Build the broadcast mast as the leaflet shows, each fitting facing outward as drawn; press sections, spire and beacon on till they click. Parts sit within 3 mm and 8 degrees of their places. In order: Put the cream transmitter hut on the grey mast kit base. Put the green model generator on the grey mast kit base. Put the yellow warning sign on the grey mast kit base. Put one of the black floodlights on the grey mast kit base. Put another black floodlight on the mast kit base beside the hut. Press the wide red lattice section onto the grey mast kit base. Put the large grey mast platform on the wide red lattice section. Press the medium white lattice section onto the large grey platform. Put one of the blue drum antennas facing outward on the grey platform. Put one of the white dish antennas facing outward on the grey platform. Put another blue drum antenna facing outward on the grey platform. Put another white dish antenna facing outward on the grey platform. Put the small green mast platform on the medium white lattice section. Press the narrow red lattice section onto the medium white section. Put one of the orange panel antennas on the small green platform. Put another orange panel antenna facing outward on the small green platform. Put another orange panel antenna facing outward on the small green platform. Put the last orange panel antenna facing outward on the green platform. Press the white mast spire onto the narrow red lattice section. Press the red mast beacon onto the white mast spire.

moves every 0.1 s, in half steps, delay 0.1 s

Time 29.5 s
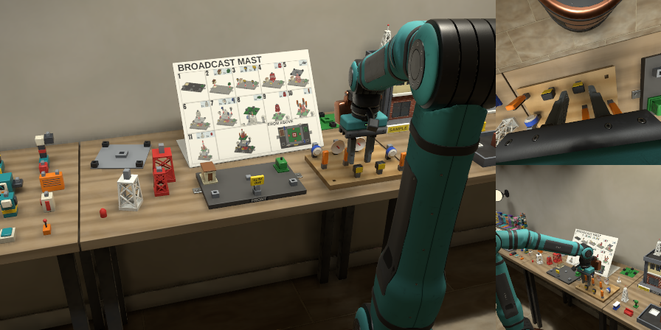C529 R570662552500600500403500474038

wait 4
R499510498
R499524498
R499534498
R502534499
R502524499
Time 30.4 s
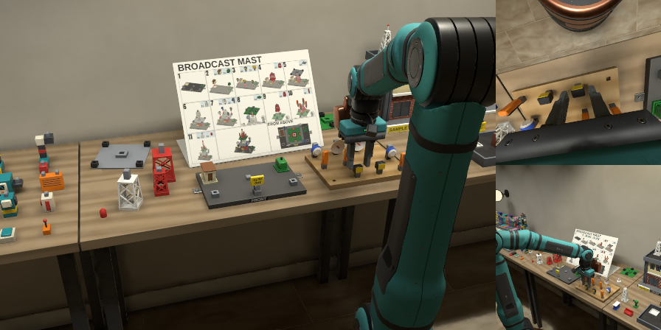C529 R570666552500600500403500474038

R502514499
R499504498
hold
hold
R501498497500500500474
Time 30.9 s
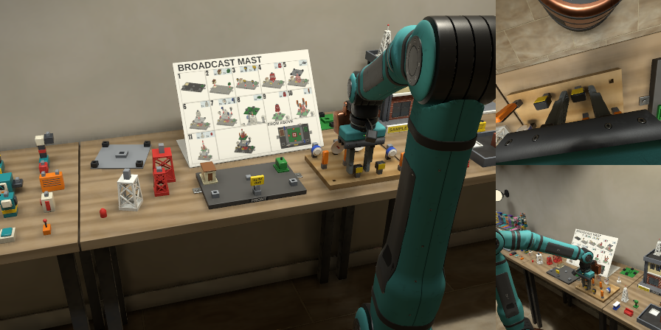C529 R570669552500600500403500474038

hold
hold
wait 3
R499482498
R499462498
R493432497
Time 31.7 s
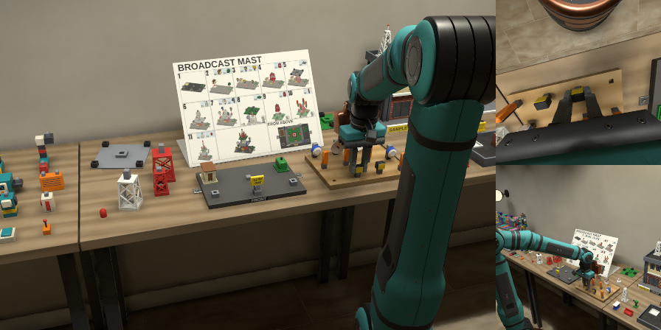C529 R570669552500600500403500474023

R481416495
R443428487
R404454480500498500500
R377484473
R370500473501498502500
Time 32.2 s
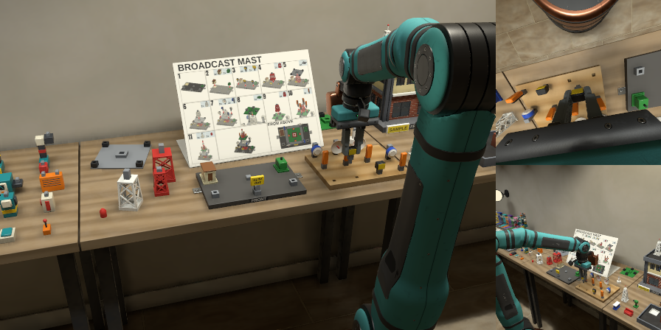C529 R561654550501600500404501474023

R371512472
R380518474
R398526477
R420528483
R449528488
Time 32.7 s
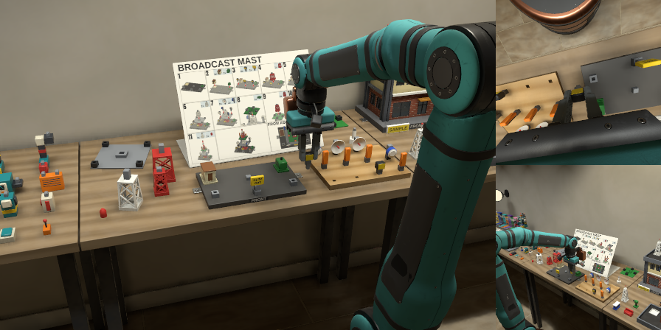C529 R533656545501600501404501473023

R473524493
R491514496
R496504498500498500500
hold
hold
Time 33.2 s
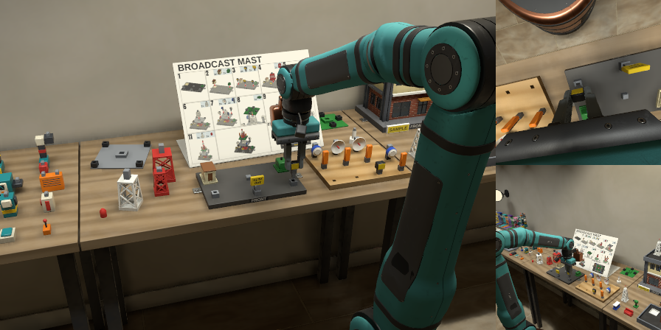C529 R526661543500600501404500472023

hold
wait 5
R502500499
R502504499500502500500
R503508498
R502508499
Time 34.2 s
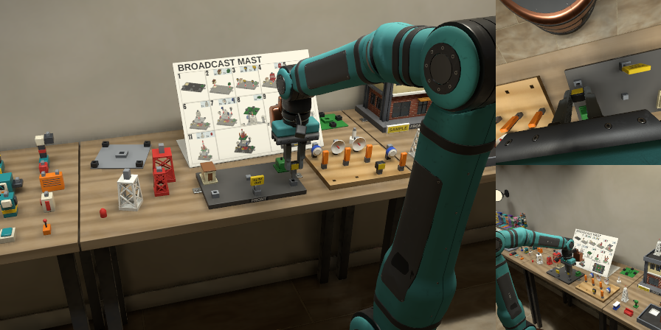C529 R526662543500600500404500472023

R502506499
R501506497
R501506497
R501508497
R500510500
